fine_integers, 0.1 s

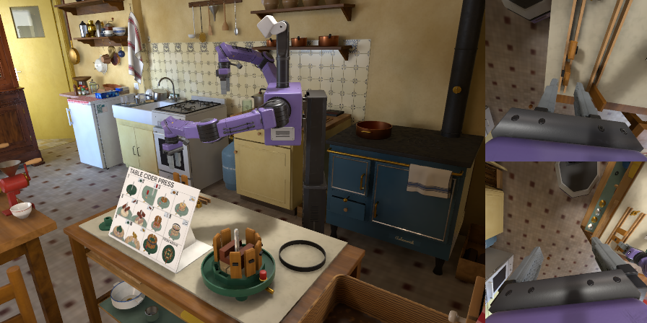R 371 -207 486, 0 0 -100, 0 100 0, 94. L 592 116 165, 0 0 -100, 50 87 0, 34. Base. Camera -3 1705 794, 14 -93 -35, -99 -14 -4
37064,-20654,48627,-30,31405,19,9400,59161,11563,16490,-8148,-30287,-37,3368,0,0,0

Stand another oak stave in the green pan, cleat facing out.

37045,-20621,48643,-30,31402,18,9400,59222,11689,14575,-8134,-30297,-42,3368,0,-1,0
